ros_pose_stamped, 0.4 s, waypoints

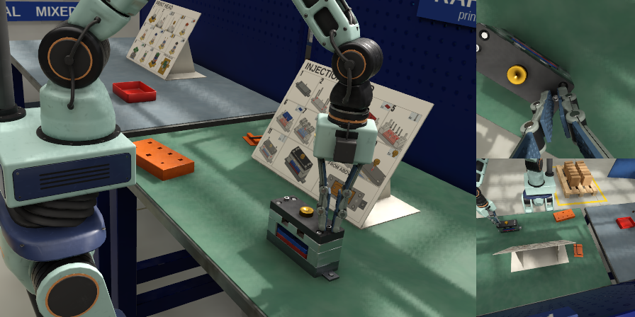R 364 -339 108, -1 0 -100, 76 -65 -1, 10. Base. Camera -236 -913 548, 52 76 -39, 84 -54 8
pose: {position: {x: 0.3643, y: -0.3387, z: 0.1077}, orientation: {x: -0.909, y: -0.417, z: 0.002, w: 0.003}}
gripper: {position: 0.0096}
base: {forward: 0.0000, left: 0.0000, turn_left: 0.000}

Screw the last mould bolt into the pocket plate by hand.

pose: {position: {x: 0.3629, y: -0.3390, z: 0.1071}, orientation: {x: -1.000, y: -0.002, z: 0.000, w: 0.003}}
gripper: {position: 0.0083}
base: {forward: 0.0001, left: -0.0001, turn_left: 0.000}
